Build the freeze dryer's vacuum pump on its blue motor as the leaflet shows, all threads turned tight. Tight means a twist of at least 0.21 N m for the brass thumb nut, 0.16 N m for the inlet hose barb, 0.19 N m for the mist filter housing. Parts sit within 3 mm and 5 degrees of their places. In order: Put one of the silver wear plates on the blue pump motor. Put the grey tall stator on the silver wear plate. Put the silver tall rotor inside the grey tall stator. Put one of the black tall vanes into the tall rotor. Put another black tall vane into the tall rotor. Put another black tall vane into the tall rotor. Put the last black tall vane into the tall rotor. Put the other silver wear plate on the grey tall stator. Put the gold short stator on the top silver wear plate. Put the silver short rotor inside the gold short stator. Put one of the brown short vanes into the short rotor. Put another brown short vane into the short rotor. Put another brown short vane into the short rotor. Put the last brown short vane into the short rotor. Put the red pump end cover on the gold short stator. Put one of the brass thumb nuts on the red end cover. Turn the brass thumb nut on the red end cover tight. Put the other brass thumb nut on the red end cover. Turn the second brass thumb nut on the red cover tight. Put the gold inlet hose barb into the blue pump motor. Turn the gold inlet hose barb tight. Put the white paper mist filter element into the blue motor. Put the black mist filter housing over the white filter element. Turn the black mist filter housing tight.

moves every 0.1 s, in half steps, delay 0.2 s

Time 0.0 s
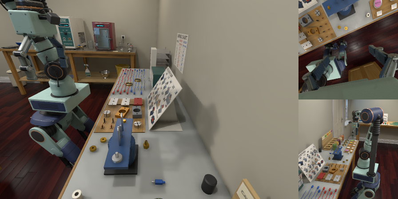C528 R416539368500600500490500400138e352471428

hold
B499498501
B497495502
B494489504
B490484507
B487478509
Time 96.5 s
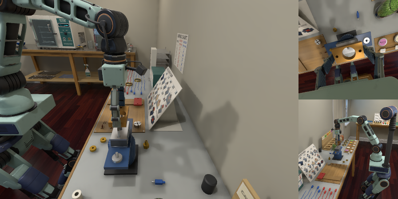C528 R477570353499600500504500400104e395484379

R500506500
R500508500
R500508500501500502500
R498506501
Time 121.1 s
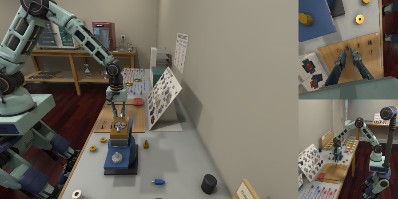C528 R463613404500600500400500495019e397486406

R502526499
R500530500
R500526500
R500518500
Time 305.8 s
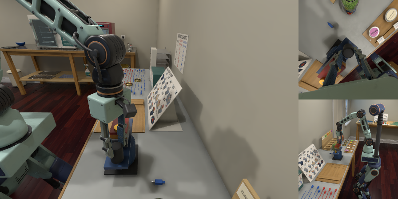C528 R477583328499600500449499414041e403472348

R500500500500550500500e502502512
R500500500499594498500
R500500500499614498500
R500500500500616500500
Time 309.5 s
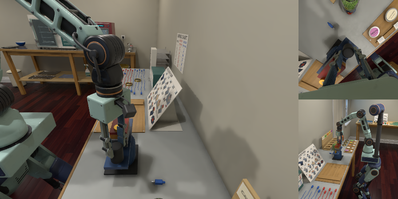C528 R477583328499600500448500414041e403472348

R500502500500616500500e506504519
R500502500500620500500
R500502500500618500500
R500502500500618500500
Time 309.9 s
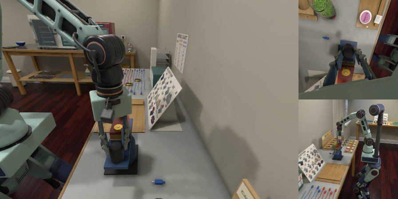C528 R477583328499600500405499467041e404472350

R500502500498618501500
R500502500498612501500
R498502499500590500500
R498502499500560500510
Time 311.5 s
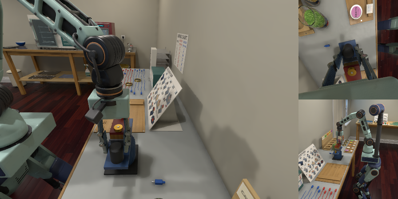C528 R477583328499600500402499479049e404472351

R500500500500412500500
R500500500500442500483
R500500500500470500500
hold
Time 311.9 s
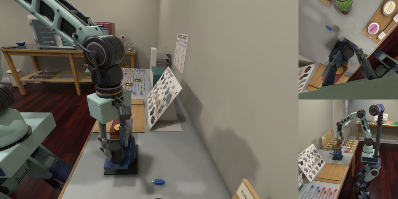C528 R477583328499600500442500419049e403472348

hold
R500500500500508500500
R500502500500550500500e506502513
R500502500500594500500
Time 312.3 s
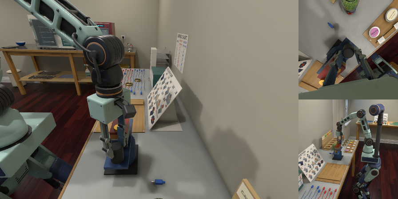C528 R477583328499600500448500415042e403472347

R500500500500614500500
R500500500500618500500
R500500500500616500500
R500500500500620500500
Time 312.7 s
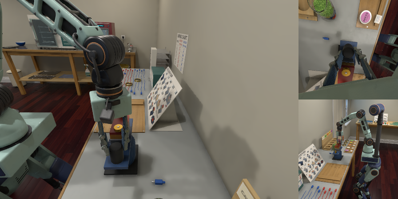C528 R477583328499600500405499468042e404472350

R500500500500618500500
R498500501500612500500
R498500501500588500500
R498500501500558500510
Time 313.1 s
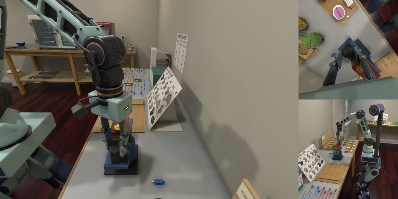C528 R477584328499600500416499554042e405473354

R498500501500530500507
hold
hold
R500500500500492500500
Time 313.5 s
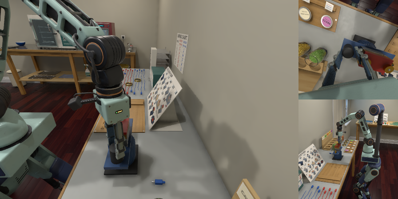C528 R477584328499600500441499581049e405473356

R500500500500450500500
R500500500500406500500
R500500500500386500500
R500500500500382500500
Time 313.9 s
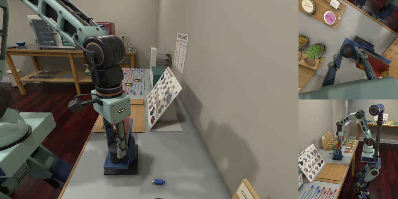C528 R477584328499600500423499563049e405473355

R500500500500382500500
R500500500500380500500
R500500500500384500500e500500494
R500500500500388500500
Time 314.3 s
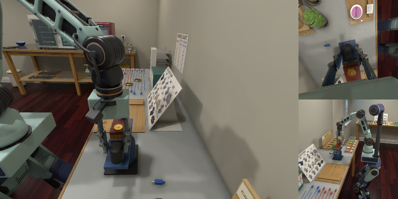C528 R477584328499600500402499479049e404472351

R500500500501414502500
R501500498501444502483
R502500499500470500500
hold
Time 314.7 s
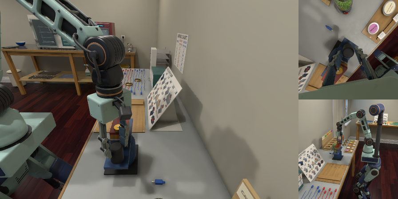C528 R477584328499600500441499419049e403472349

hold
R500500500500510500500
R500500500500550500500
R500500500500594500500
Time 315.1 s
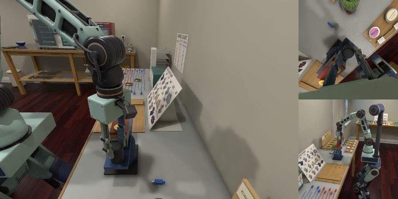C528 R477584328499600500448499414041e404472348

R500500500500614500500
R500500500500616500500
R500500500500620500500
R498500501498618501500
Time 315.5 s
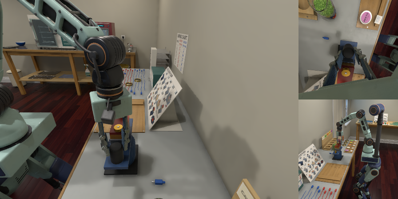C528 R477584328499600501405499467041e404472350

R498500501498618501500
R498500501500614500500
R498500501500588500500
R498498501498556501510
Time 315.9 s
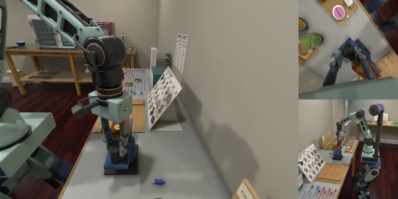C528 R477584328499600501416499554041e405473353

R498498501498528501508
R498498501500510500500
hold
hold
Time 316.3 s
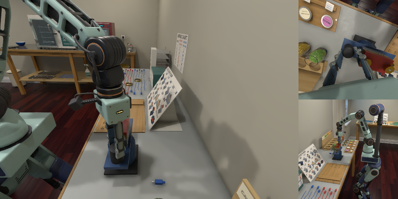C528 R477584328499600500441499581041e405473356

hold
R500500500
hold
R500500500500490500500
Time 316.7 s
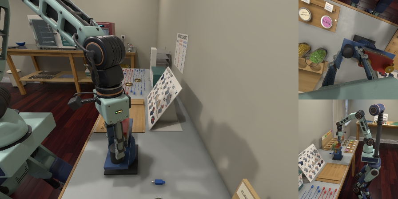C528 R477584328499600500442499581049e405473356

R500500500500450500500
R500500500500406500500
R500500500500386500500
R500500500500382500500
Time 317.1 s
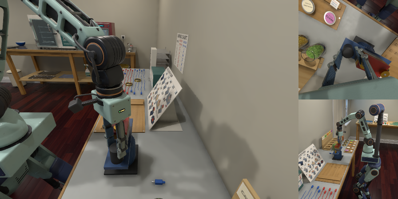C528 R477584328499600500423499564049e405473355

R500500500500382500500
R500500500500380500500
R500500500501382502500
R500500500501388502500e500500494
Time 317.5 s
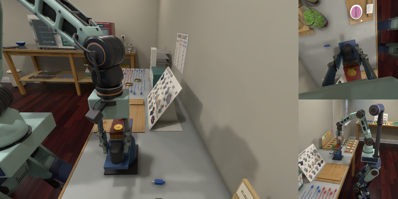C528 R477584328499600500402499479049e404472351

R502500499502414499500
R500500500502442499483
R500500500500470500500
hold
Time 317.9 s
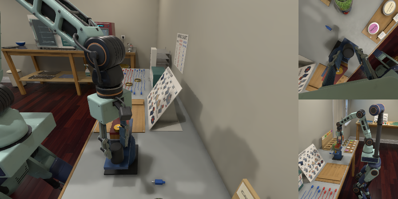C528 R477584328499600500441500419049e403472348

hold
R500500500500500500500
hold
hold
